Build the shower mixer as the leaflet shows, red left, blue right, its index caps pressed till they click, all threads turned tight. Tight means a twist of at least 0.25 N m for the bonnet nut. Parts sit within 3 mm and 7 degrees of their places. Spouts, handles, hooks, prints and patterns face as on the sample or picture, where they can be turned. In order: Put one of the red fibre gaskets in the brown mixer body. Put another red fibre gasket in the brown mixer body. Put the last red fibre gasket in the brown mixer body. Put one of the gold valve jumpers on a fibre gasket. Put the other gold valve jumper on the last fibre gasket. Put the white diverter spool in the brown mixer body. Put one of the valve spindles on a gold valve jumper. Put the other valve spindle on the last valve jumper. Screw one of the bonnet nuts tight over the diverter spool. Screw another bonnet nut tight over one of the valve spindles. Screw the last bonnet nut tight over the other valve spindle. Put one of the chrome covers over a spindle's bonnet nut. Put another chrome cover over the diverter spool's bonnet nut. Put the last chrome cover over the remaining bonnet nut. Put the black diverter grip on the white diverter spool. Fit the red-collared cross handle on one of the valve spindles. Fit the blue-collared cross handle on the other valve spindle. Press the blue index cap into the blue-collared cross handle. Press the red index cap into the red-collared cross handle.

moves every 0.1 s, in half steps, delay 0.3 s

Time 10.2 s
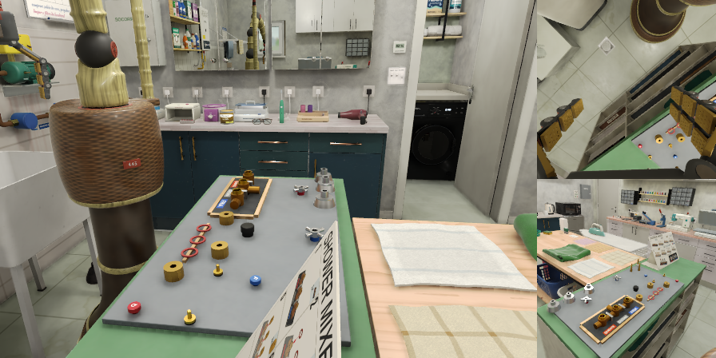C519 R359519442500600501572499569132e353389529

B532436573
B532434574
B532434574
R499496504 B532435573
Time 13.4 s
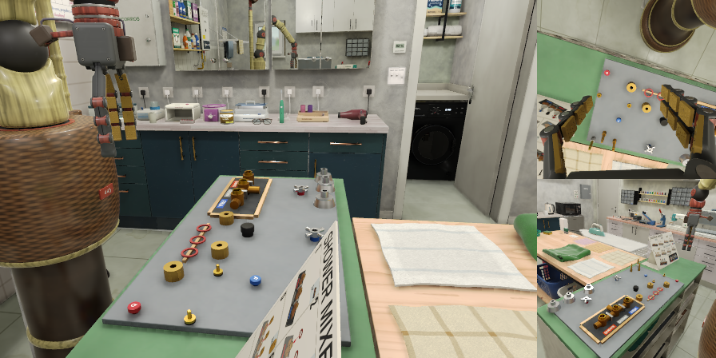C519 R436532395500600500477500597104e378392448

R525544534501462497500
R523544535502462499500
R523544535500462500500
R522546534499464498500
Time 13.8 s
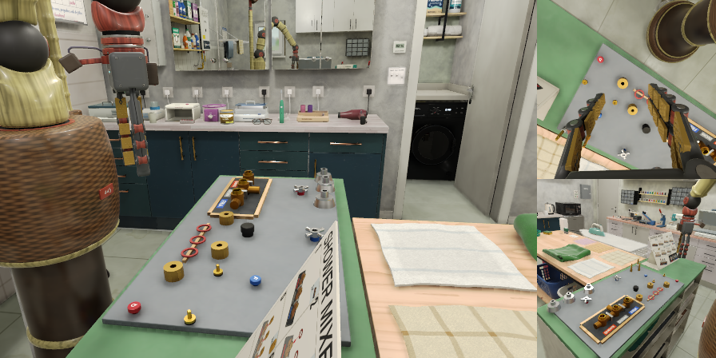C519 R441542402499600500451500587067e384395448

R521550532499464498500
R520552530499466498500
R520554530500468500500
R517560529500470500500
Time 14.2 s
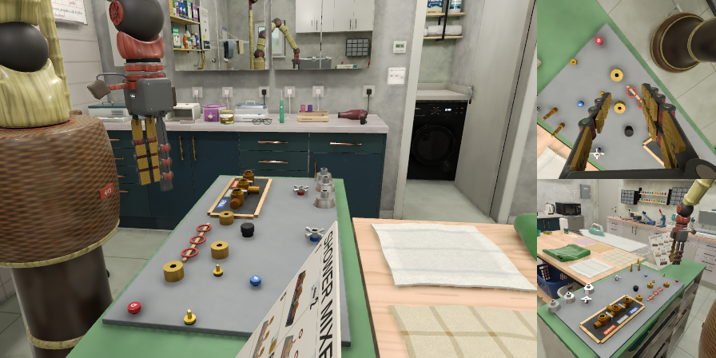C519 R446553408499600500429499571050e392400447

R517566525499472498500
R512566521501478497500
R506560515501484497500
R502544508499490498500
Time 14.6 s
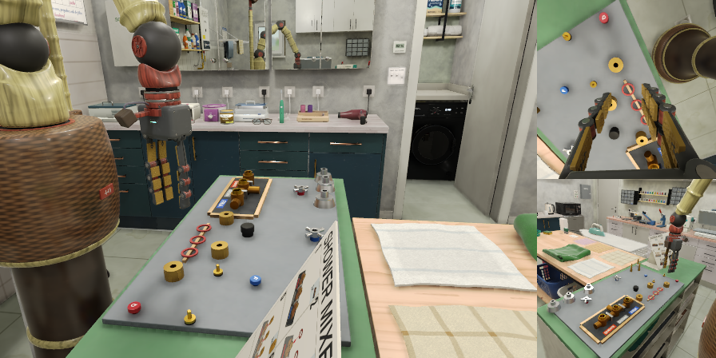C519 R450565414499600500415499553050e400407445

R500528504
R499510503
hold
hold
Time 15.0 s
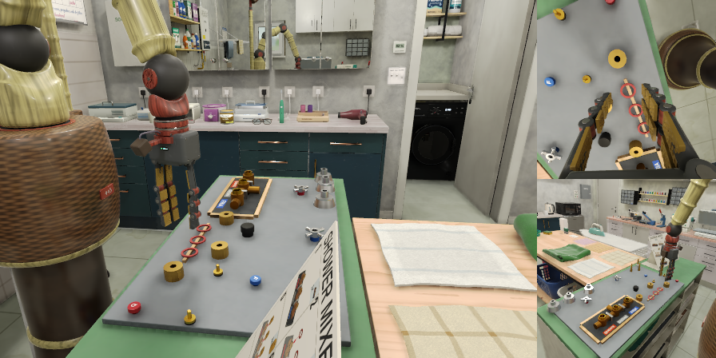C519 R452577416500600500410500543050e408415443

hold
hold
R498496501
R497494502
hold
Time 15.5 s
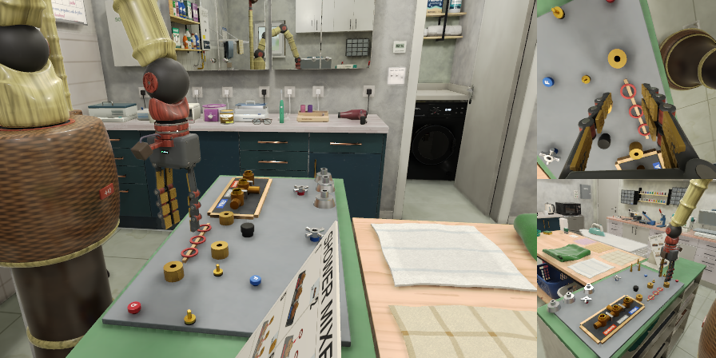C519 R452578416500600500410500544050e409416442

hold
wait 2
R500492504
R501494509
R503518517
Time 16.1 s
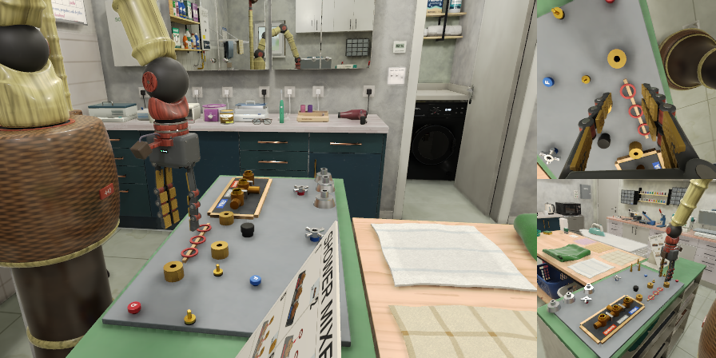C519 R452578416500600500410500544050e408416443

R504548523
R504562519
R503554510500502500500
R499538505
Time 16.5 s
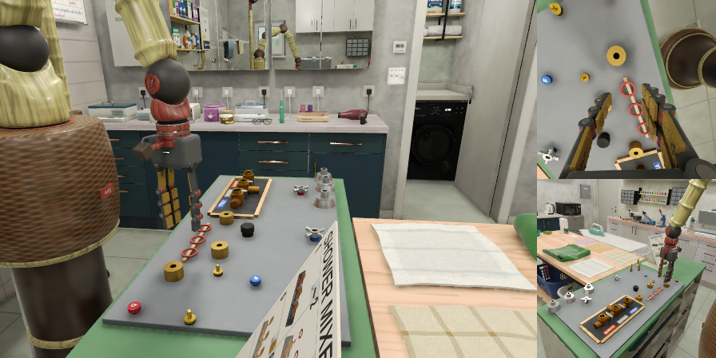C519 R453580419500600499410500544050e409416443

R498522504
R497506502
hold
hold
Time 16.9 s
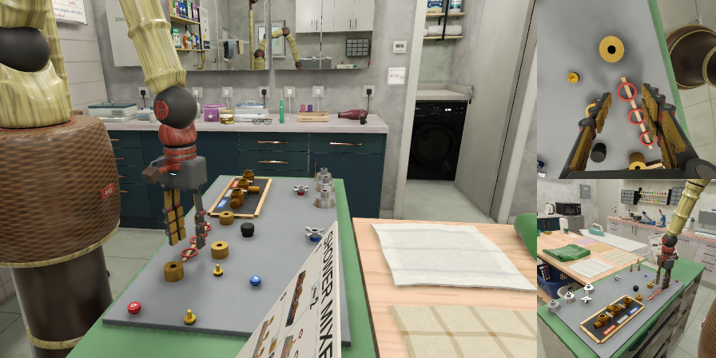C519 R453591420499600500410500545050e416425441

hold
R500502500
R500504500
R498504501
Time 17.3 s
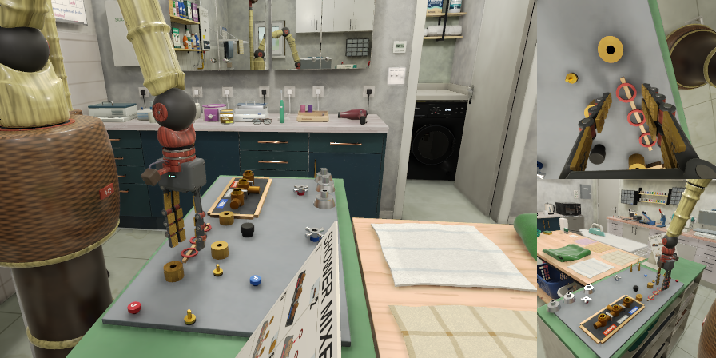C519 R453591420500600500410500545050e416426441

hold
hold
hold
R498504501
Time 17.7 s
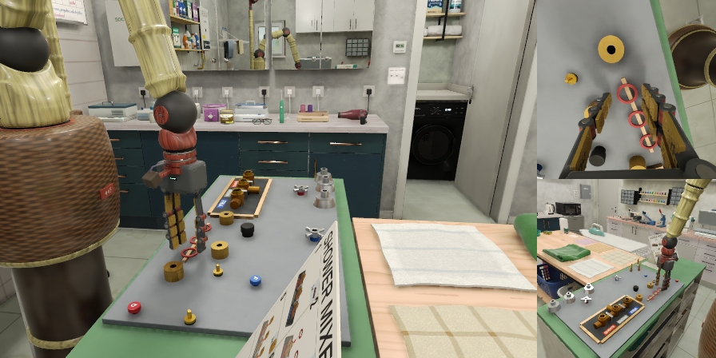C519 R454593420500600500410500545050e417426441

R498512501500500500484
R497516502
R498512501
R497506502
hold
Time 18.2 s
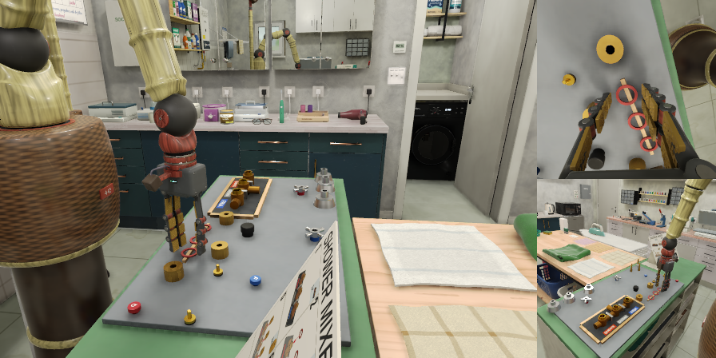C519 R453595420500600500410500545050e417428440

hold
R498496501
hold
R498498501500500500497
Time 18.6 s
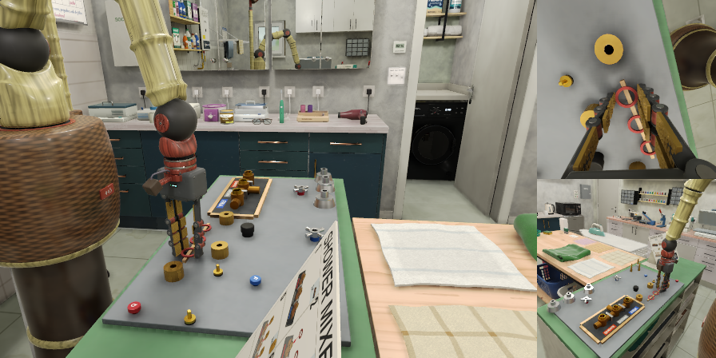C519 R453596420500600500410500545036e418429440

R498498501
hold
R498496501
R498494501
R500486507
R502476515502498499500
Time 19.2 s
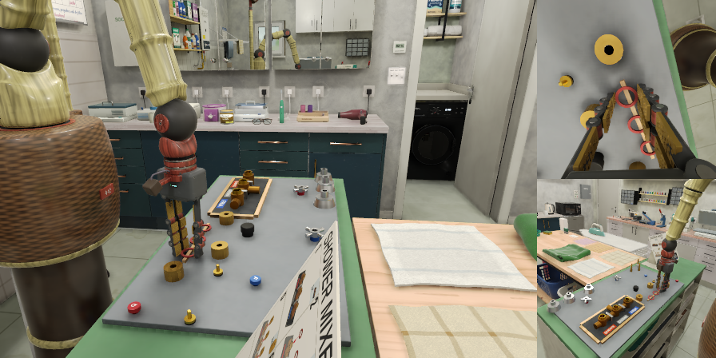C519 R453596420500600500410500545036e418429440

R509466539502494499500
R515460565502492499500
R523460588502492499500
R526464601502490499500
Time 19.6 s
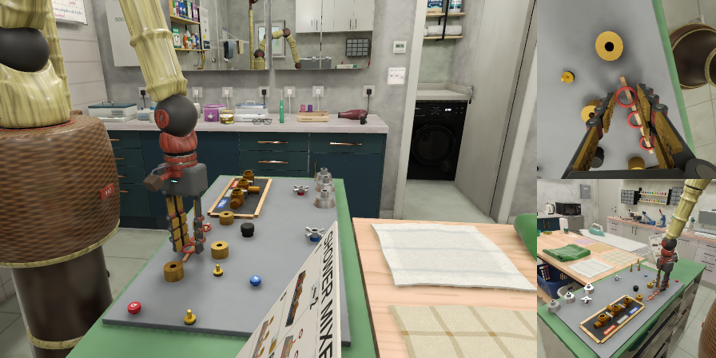C519 R454593422500600500410500544036e418428441

R527468607504488500500
R527470607504490500500
R527472607506490499500
R528474604506488499500
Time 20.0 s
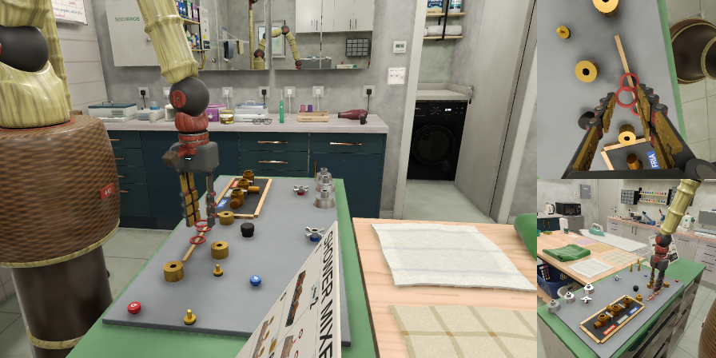C519 R459586440500600501407500537036e417421452

R528474604506488499500
R528476604506490499500
R529478601505490497500
R529482599505490497500
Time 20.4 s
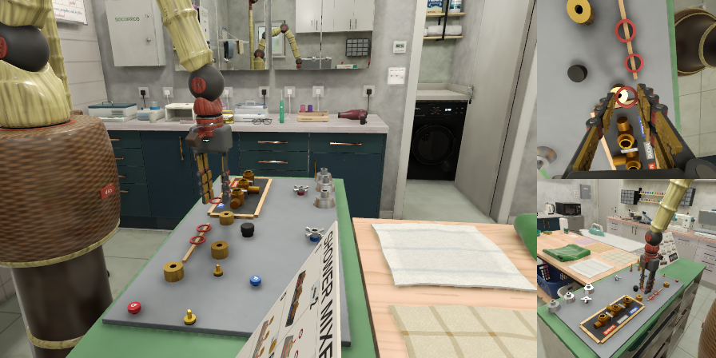C519 R465581462500600504405499530036e418418466

R527484595504490500500
R525488592504490500500
R522494586506490499500
R519502581506492499500
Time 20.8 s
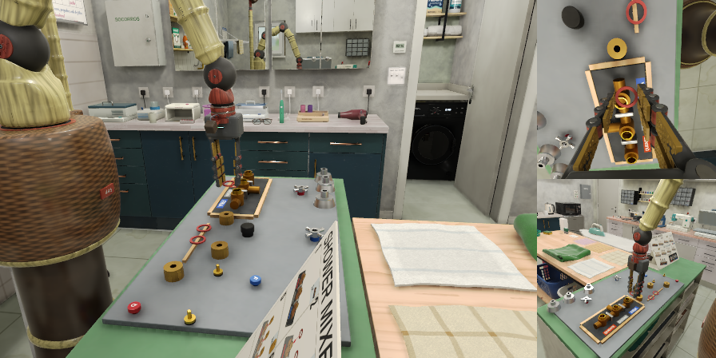C519 R471578483501600506403500523036e419416478

R519512568503492498500
R517520553503494498500
R509522532
R503518512
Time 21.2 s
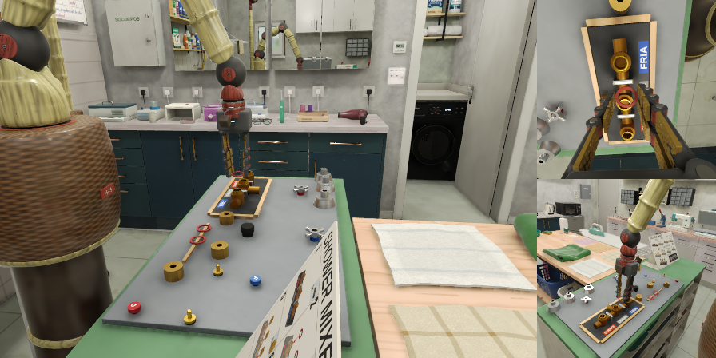C519 R475578500501600508401499517036e420417488

R498508501
hold
hold
hold
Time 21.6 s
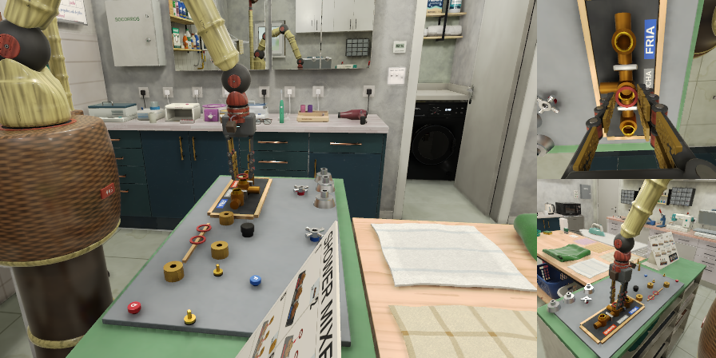C519 R477582506501600509401500514036e423422492

hold
R498498497
hold
R497498495
hold
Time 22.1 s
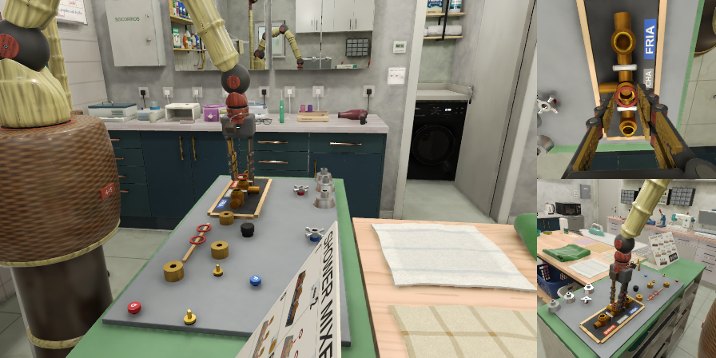C519 R477582506501600509401500515036e424422492

hold
hold
R498502501
R498508501
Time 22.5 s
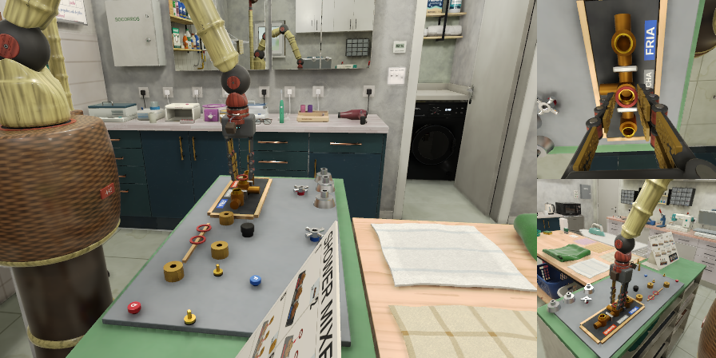C519 R477583506501600509401500515036e424422492

R499508503
R499504503
R499500503496500500500
R497502502491500501500
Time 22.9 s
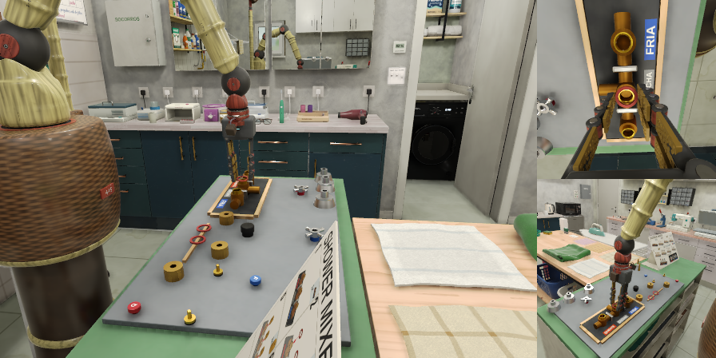C519 R477584506501600509401500515036e424423492

R497504502489500502500
R497506502491500501500
R498508501493500500500
R499508498496500500500
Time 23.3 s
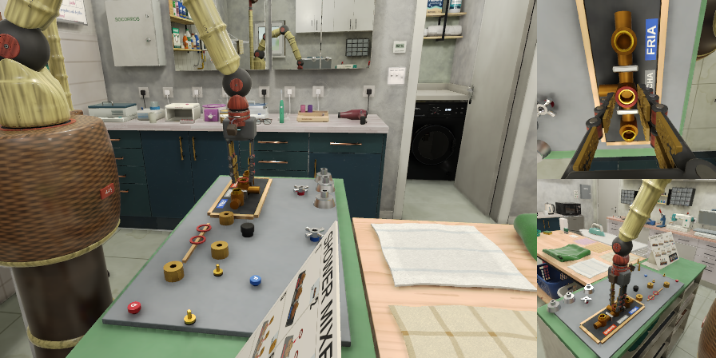C519 R477585507501600505401500515036e425424494

hold
R499502498
hold
hold
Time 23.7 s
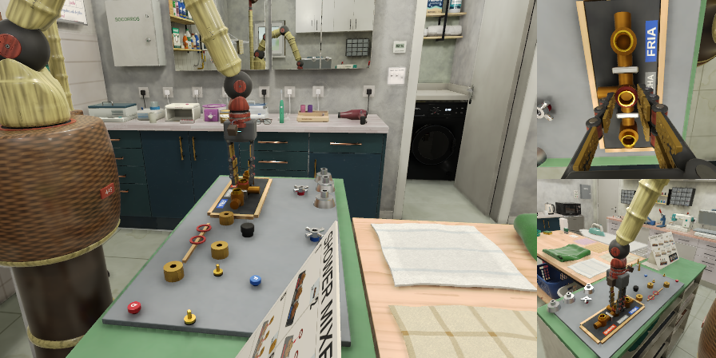C519 R477587507500600499401500515036e426426497

R499500498500500500510
hold
R497498499
hold
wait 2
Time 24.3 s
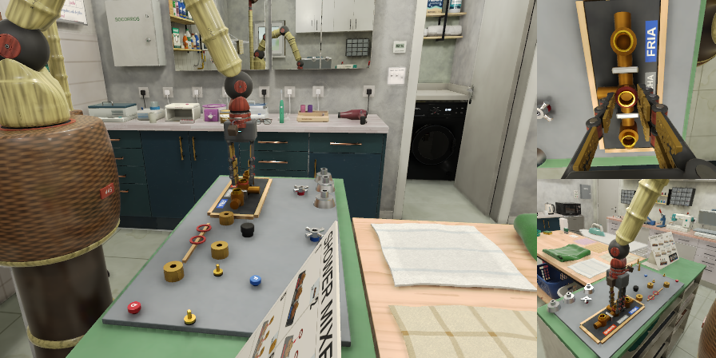C519 R477587507500600499401500515036e427426497

hold
hold
hold
hold
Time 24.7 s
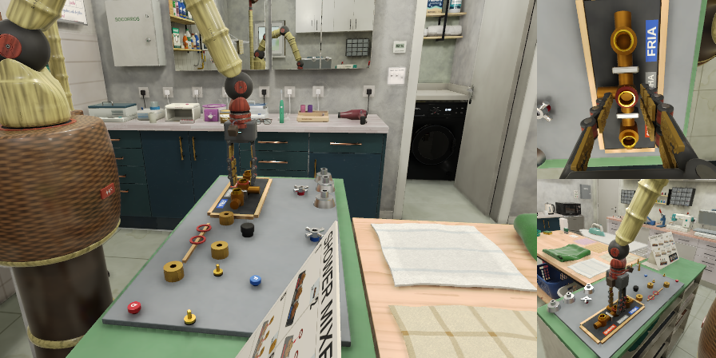C519 R478587507500600499401500515046e426426497

R499486498
R496472493
R490458471
R481456447500500500504
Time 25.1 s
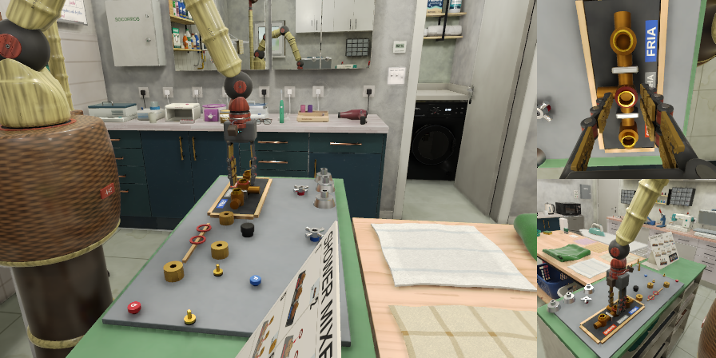C519 R477587507500600500401500515046e426426497

R473466418
R468482401
R467496395
R465504396
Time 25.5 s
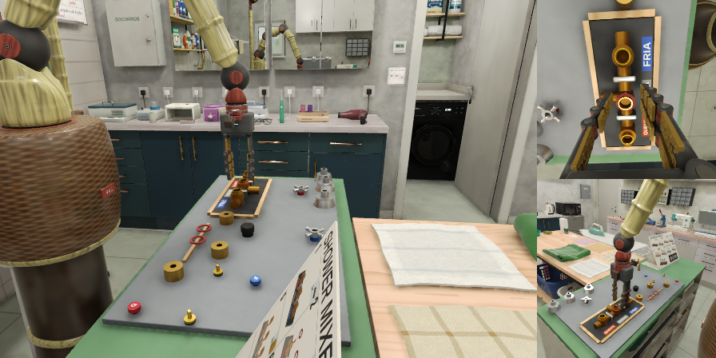C519 R475580500500600500401500515046e423420493

R465508396
R465510396
R466512397
R467514399
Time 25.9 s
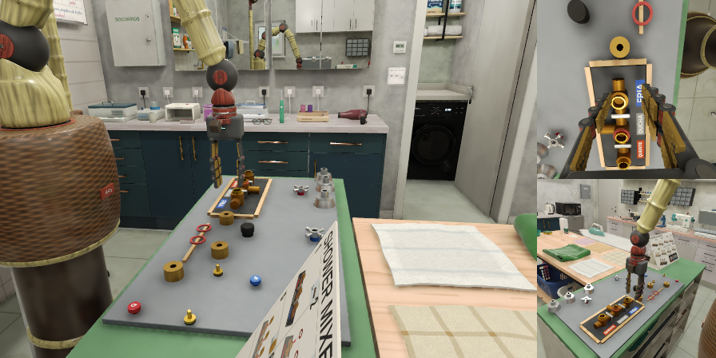C519 R469580479500600500401500515050e420417481

R469516402
R469516407
R471518410
R473522418
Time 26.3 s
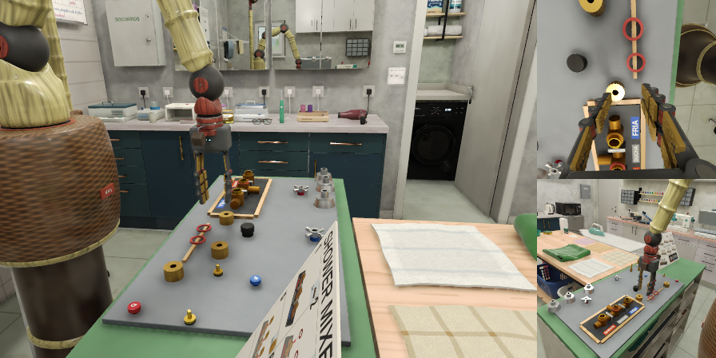C519 R462583458500600501401500515050e418418468

R476526431
R482526446
R487522466
R494516485
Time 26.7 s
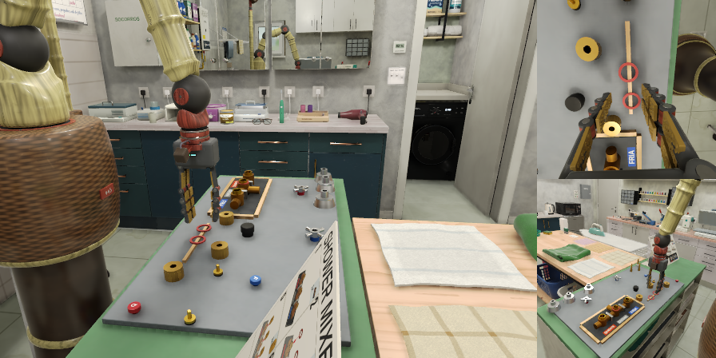C519 R457587441500600501401500515050e417421456

R498508497
R498500501
hold
hold
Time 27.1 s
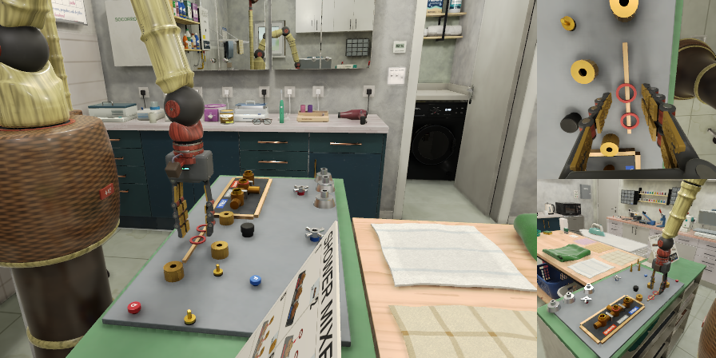C519 R455592434500600500401500515050e418425450

hold
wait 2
R499498503
hold
hold
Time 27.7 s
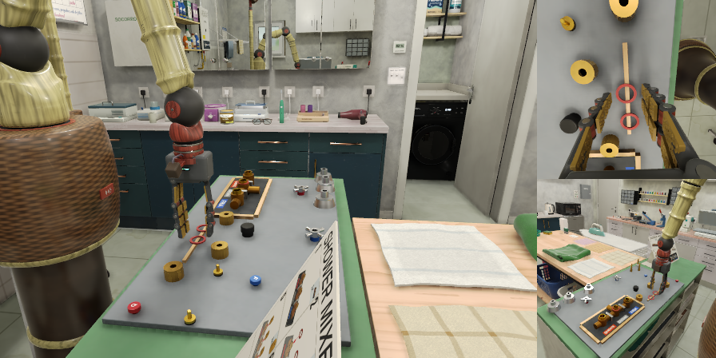C519 R455592434500600500401500515050e418425450

hold
R497506499
R497516499500500500484
R497520499
R499516498
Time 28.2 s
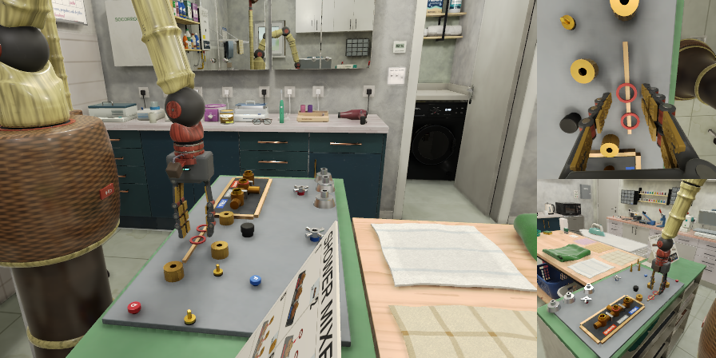C519 R455592435500600500401500515050e419425450

hold
hold
hold
hold
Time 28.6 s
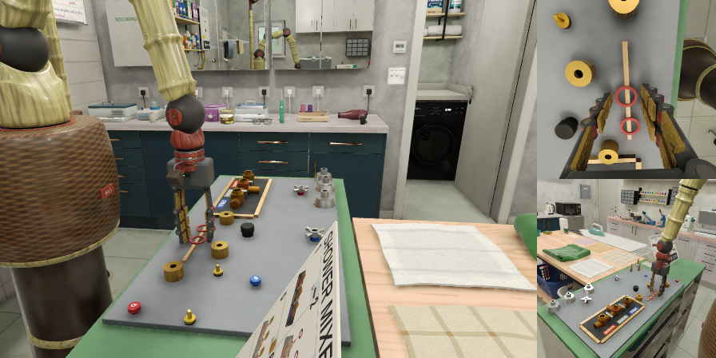C519 R455596434500600500401500515044e420428449

hold
hold
R500488504
R502476511
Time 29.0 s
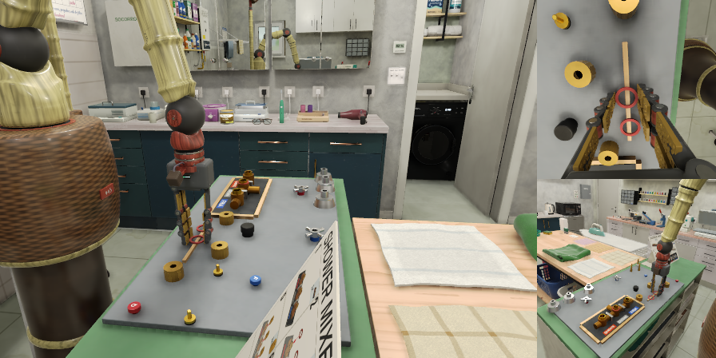C519 R455596434500600500401500515036e421428449

R508462530502500499500
R517456553
R525456576504500500500
R533460589506500499500
R535466596506500499500
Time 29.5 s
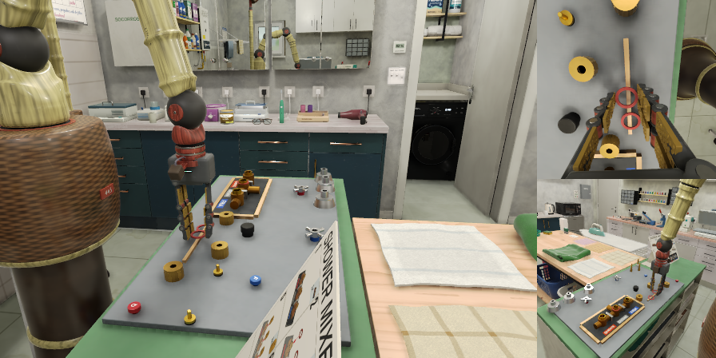C519 R456592437500600500401500515036e419425451

R535470596506500499500
R534472594506500499500
R533474592507500500500
R531480589507500500500
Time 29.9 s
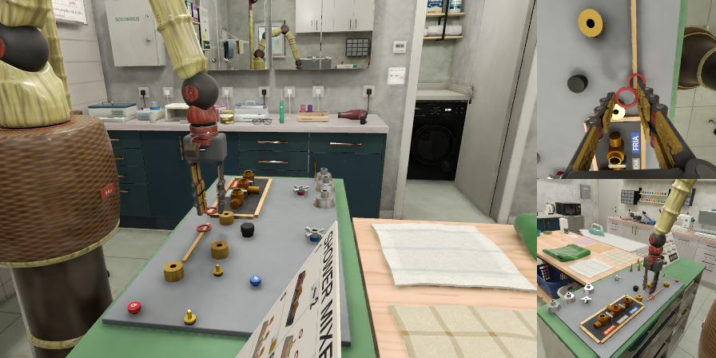C519 R462585454501600503401500515036e419420462

R529488582506500499500
R524498569506500499500
R519506553506500499500
R512512532
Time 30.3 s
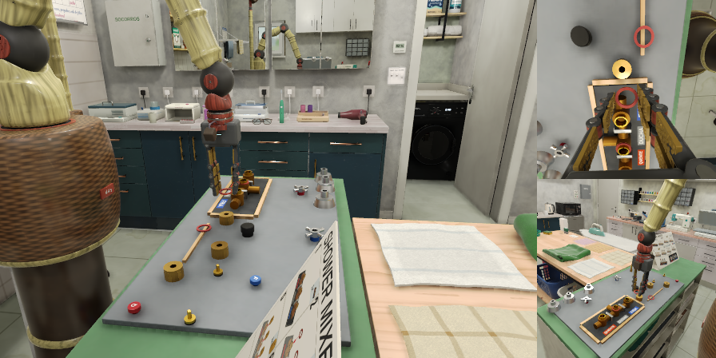C519 R469580473500600506401500515036e419418473

R505512513
hold
R497500499
hold
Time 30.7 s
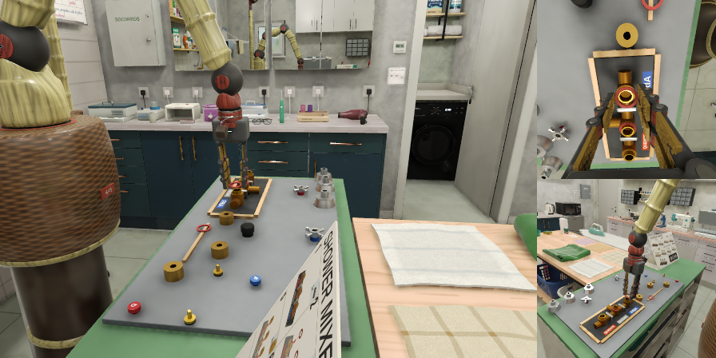C519 R474581485501600508401500515036e422420479

hold
hold
hold
R498498497
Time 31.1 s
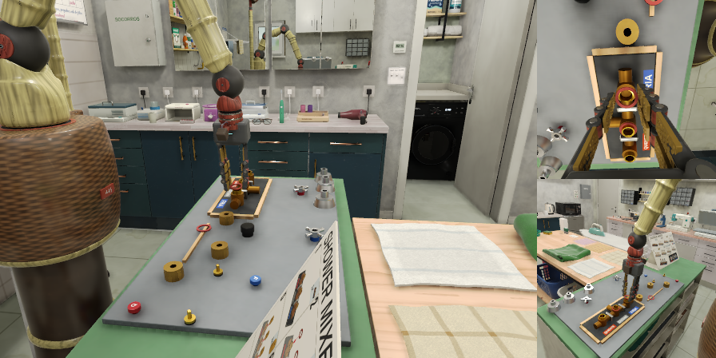C519 R474582485501600509401500515036e423421480

R497498495
hold
hold
hold
R500502500
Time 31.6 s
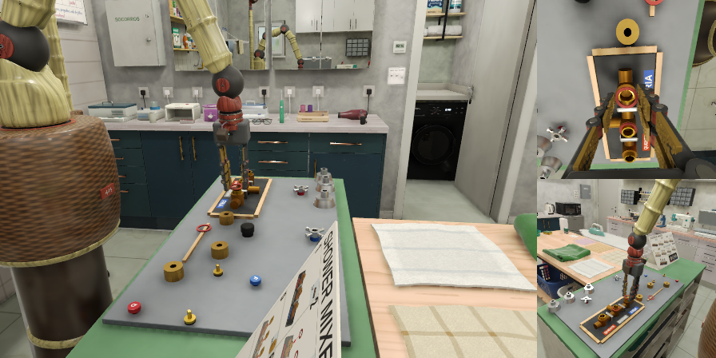C519 R474583485501600509401500515036e423421479

R501508502
R499508503
R498504504
R497500502496500500500
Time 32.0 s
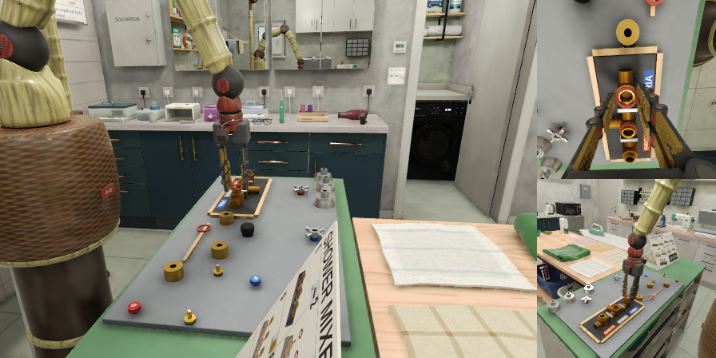C519 R474583485501600509401500515036e423421479

R498500501491500501500
R498502501489500502500
R498504501491500501500
R499506498493500500500
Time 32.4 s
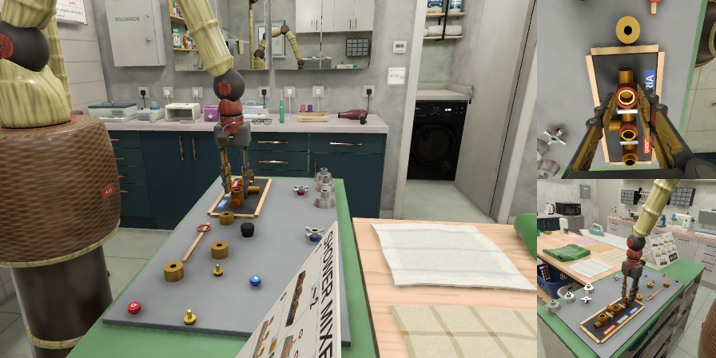C519 R474585486501600507401500515036e424422480

R498508497496500500500
R496504498497500499500
hold
hold
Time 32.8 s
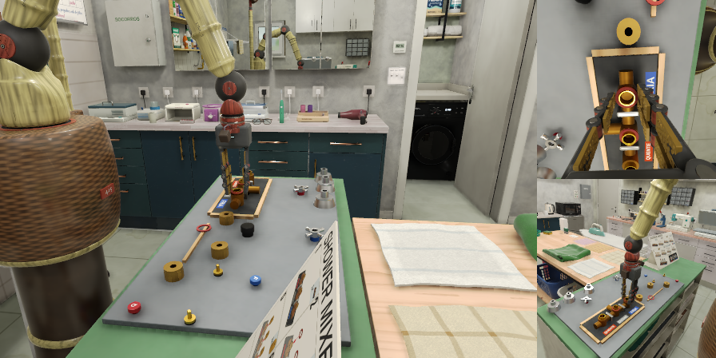C519 R475586486500600501401500515036e425423483

R499500498500500500500
hold
hold
R499500498500500500510
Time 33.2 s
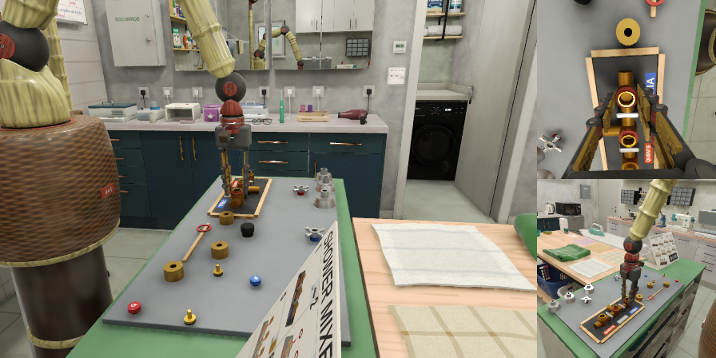C519 R474587486500600500401500515036e426424484

R499498498
hold
hold
hold
hold
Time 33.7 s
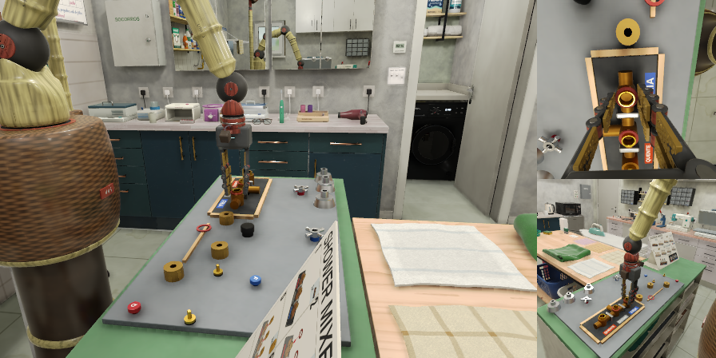C519 R474587486499600500401499515036e426424484

hold
hold
hold
hold
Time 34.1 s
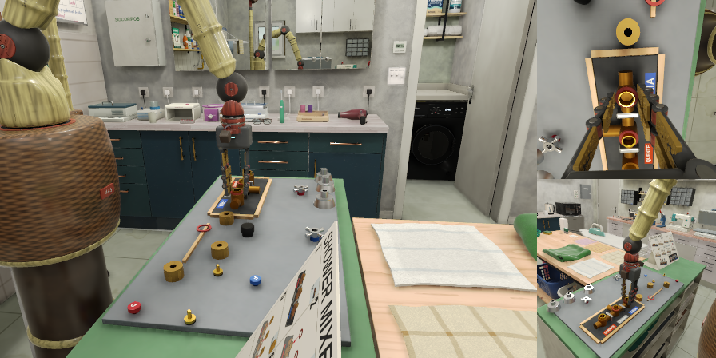C519 R475587486499600500401499515038e426424484

hold
hold
R496486498
R494478494500500500504
R484474472
